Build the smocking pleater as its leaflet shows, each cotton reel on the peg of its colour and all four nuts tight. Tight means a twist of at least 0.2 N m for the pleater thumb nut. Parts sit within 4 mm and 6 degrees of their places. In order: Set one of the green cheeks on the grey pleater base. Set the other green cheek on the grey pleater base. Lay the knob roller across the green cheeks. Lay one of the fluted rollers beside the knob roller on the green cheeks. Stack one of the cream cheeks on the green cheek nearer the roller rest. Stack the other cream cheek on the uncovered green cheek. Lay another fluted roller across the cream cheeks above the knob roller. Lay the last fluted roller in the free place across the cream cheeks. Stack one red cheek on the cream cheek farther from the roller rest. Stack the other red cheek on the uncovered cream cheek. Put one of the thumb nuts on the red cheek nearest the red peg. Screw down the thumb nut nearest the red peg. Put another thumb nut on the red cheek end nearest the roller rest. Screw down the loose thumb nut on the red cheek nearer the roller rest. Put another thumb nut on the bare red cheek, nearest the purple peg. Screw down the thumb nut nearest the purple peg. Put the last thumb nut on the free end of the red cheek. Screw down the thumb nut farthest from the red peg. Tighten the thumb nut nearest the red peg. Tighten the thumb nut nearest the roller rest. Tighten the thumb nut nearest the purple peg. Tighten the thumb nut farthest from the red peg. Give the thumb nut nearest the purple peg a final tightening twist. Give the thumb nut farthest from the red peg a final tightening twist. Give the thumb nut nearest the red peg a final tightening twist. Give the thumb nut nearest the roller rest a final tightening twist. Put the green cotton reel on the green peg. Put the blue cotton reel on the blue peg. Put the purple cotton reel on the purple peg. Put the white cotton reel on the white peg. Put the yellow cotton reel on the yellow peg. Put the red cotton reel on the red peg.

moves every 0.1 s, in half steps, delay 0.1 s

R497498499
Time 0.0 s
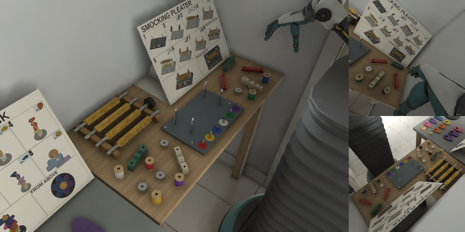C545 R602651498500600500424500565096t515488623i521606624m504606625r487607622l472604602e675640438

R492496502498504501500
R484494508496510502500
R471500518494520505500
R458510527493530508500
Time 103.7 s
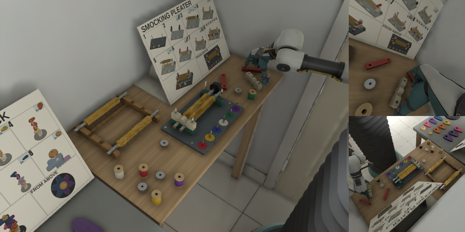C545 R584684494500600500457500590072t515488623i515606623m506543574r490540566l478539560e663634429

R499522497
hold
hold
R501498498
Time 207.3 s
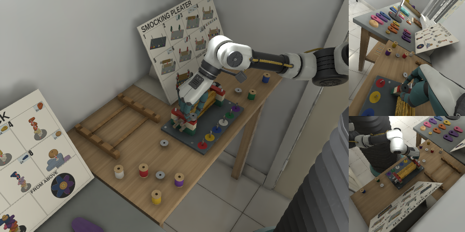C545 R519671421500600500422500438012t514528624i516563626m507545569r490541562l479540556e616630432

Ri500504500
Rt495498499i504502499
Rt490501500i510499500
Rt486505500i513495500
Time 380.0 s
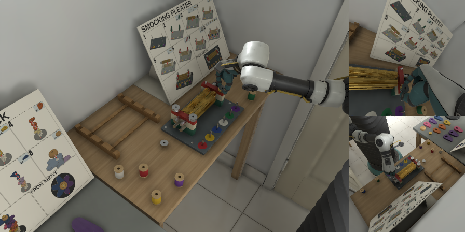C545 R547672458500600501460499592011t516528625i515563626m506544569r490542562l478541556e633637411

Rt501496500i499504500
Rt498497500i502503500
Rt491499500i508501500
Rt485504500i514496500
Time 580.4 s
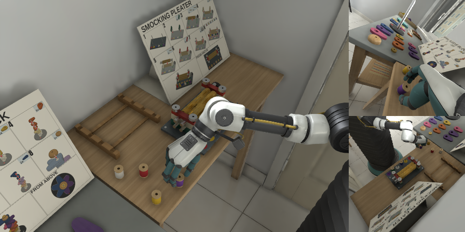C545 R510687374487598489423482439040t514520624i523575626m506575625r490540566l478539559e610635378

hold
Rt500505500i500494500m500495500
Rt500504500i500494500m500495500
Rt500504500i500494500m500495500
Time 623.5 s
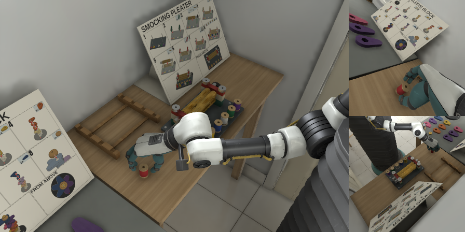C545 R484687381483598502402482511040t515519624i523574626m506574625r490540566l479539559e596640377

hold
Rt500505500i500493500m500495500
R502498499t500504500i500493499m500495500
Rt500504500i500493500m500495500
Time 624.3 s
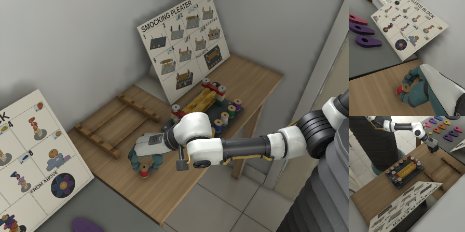C545 R484687381483598502402482511023t515525625i524563626m506563626r490540566l479539559e596640377

Rt501507499i500496500m500499499
Rt501512497i499494499m500499498r500500498l500500498
Rm500499498r500500497
Rt501510497i499494498m500497498l501500497
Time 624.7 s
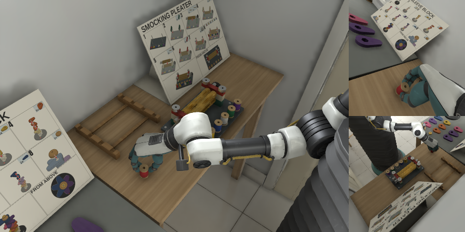C545 R484687381483598502402483511020t515527624i524563626m506561625r490540565l479539558e596640377

Rt501509498i499493498r500500497
Rm500497499r500500497l501501498
Rt501510498i499492498r500500497l500501498
Rr500500497l500500498
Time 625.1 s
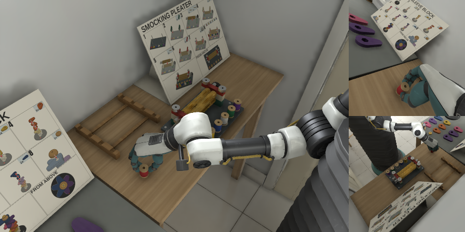C545 R484687381483598502402482511019t514528624i524563626m506560624r490540561l479540555e596640377

Rt502511498l500500498
R505486502r500501497l500501498
R510470506500502500500t502512497l500501498
R528462525502506499500i498492497
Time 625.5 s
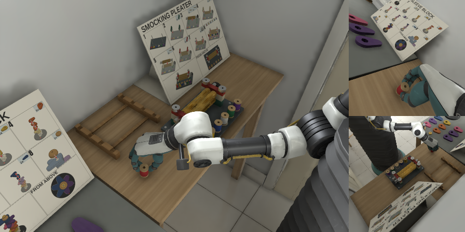C545 R484686382483598502402482511019t514528624i525563626m506560624r490541558l479541553e596640377

R555468549502512499500i498491497r499501499l500501499
R579482570502518499500l500501499
R590492578502520499500t503513496i498490497m500497499r499501499
R595492575502520499500r500501499
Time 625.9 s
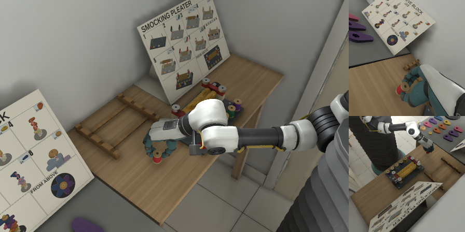C545 R496681392483599504404483520018t514528624i524563626m506560624r490542557l478542551e605642383

R602484567501518497500r500502499
R603470552500516500500
R602460539500512500500
R590460525498510501500
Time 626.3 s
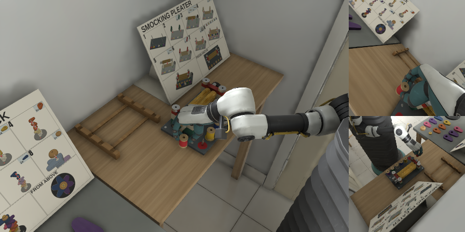C545 R516677405484599506407483531018t515528624i524563626m506560624r490543556l478542551e623642397

R571472515498508501500
R549490509
R525504504
R507508501
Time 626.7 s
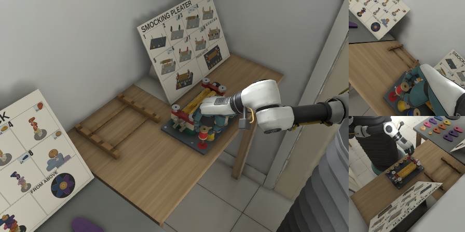C545 R529673409483598506408482536018t515528624i524563626m506560624r490543556l478542551e638637406

hold
hold
hold
hold
Rt502513497i498489497m500498500
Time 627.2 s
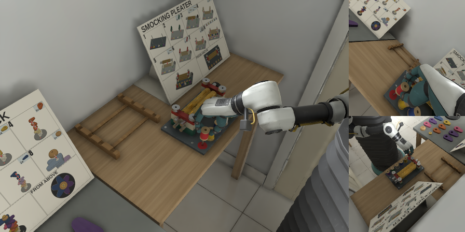C545 R529674409484598506408483536018t515528624i524563626m506560624r490543556l478542551e639637406

hold
R498500497
hold
hold
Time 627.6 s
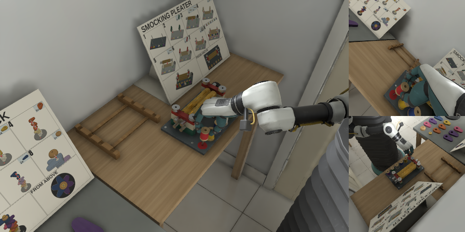C545 R529674409484598506408483536018t515528624i524563626m506560625r490543556l478542551e639637406

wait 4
R497500499497502499500
R499502503492502498500
R497506504490500499500
R499508503
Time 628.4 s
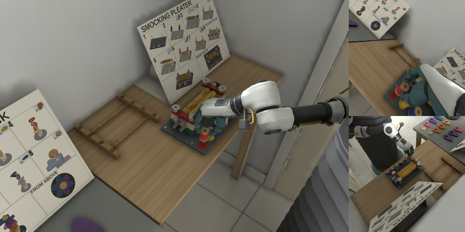C545 R529675409484599504408484537018t515528624i524563626m506560625r490543556l478542551e639637407

R499510498497500499500
R499508498
R498508497
R499508498
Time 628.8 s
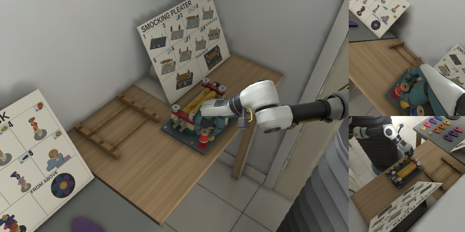C545 R529677409485599500408486537018t515528624i524563626m506560625r490543556l478542551e639636409

R499510498
R499510498
R499508498
R499508498i498489496m500499500
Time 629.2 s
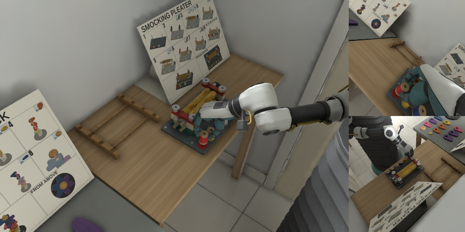C545 R529679409485599501408486537018t515528624i524563626m506560625r490543556l478542551e639636408

R499508498
R501510497
R501508497
R499510498
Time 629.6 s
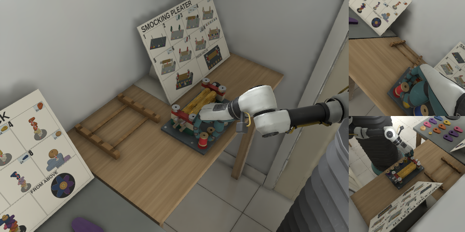C545 R529681409485599500408486537018t515528624i524563626m506560625r490543556l478542551e639637407

R499510498
R499508498
R499506498
hold
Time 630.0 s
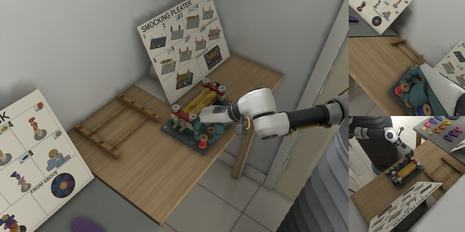C545 R529684409485599501408486537018t515528624i524563625m506560625r490543556l478542551e639637406

hold
hold
Rt501507499i499495499m500499500
Rt501500500i500499500m500499500
Rt500498500i500502500m500502500
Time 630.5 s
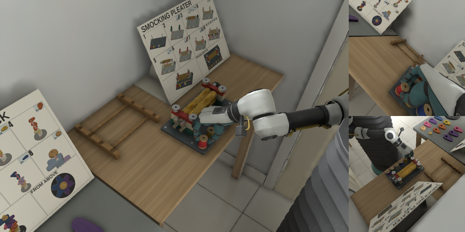C545 R529684409485599501408486537019t515528624i524563626m506560625r490543556l478542551e639637406

Rt500496500i500504500m500505500
Rt500494500i500508500m500511500r500499502l500499501
Rr500496504l501497503
Rt500499500i500503500r500499505l500499504
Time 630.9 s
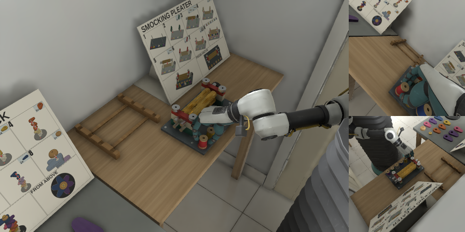C545 R529684409485599501408486537028t515523624i524568626m506565625r490543556l478542551e639637406

Rr500499503l500499503
Rr500501504l500501504
Rr500500504l501499504
Rl501499504
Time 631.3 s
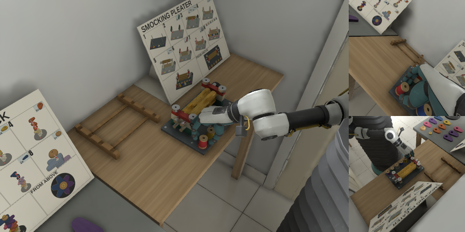C545 R529684409485599501408486537034t515522624i524571626m506571625r490541561l478540556e639637406

Rr500500502
hold
R499494498r500499501
R501480497r500499501
R501458497
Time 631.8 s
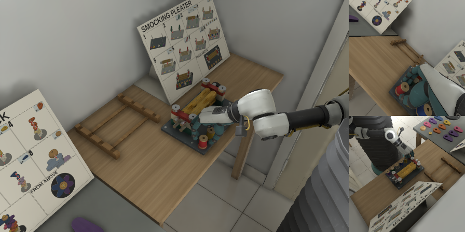C545 R529684409485599501408486537034t515522624i524571626m506571625r490541565l479539559e639637406

R505430493500500496500
R509406488500500491500t500495500i500505500m500506500
R515394482499500487500t500483500i500517500m500517500
R517394481500500484500t500472500i500528500m500527500
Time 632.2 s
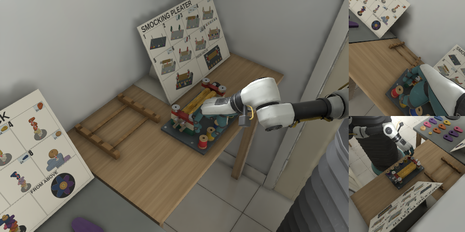C545 R530672408487599500408488537036t515521624i524572626m506572625r490540566l479539559e638636410

R518408483500500484500t501472499i500528498m500528500
R513428486499500487500t500481498
R510450490500500491500t500492498
R505466493501500493500
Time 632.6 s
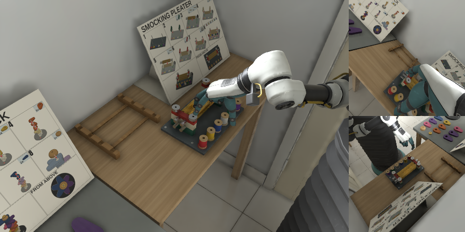C545 R534654406497600500407497537096t515490624i524604625m506604626r490540566l479539559e631635414

R502482495
hold
hold
hold
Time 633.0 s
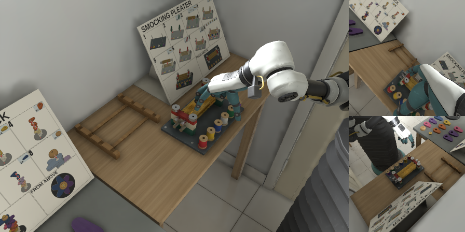C545 R535650405500600500407500537096t515488623i524605624m506606626r490540566l479539559e628635415

hold
hold
hold
hold
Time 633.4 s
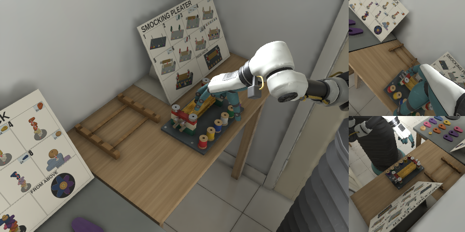C545 R535650405500600500407500537096t515488623i524605624m506606626r490540566l479539559e628635415

hold
hold
hold
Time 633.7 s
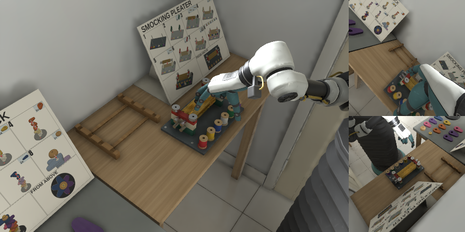C545 R535650405500600500407500537096t515488623i524605624m506606626r490540566l479539559e628635415

hold
hold
hold
hold
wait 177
done
